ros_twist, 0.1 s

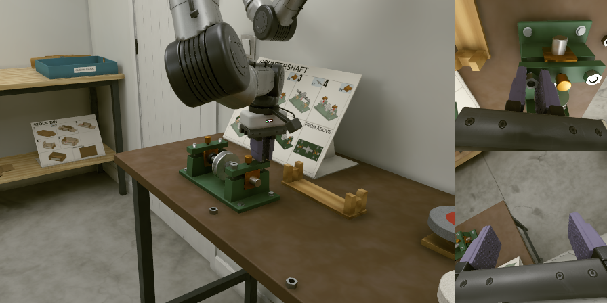R 593 -162 455, 25 72 -64, 94 -34 -1, 94. L 26 5 107, 0 0 -100, 21 98 0, 16. Base. Camera -651 594 437, 76 -55 -34, -58 -81 2

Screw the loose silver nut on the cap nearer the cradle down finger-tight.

right_twist: {linear: {x: 0.000, y: 0.000, z: 0.000}, angular: {x: 0.00, y: 0.00, z: 0.00}}
right_gripper: {position: 0.094}
left_twist: {linear: {x: 0.000, y: 0.000, z: -0.003}, angular: {x: 0.00, y: 0.00, z: -2.17}}
left_gripper: {position: 0.000}
cmd_vel: {linear: {x: 0.000, y: 0.000}, angular: {z: 0.00}}
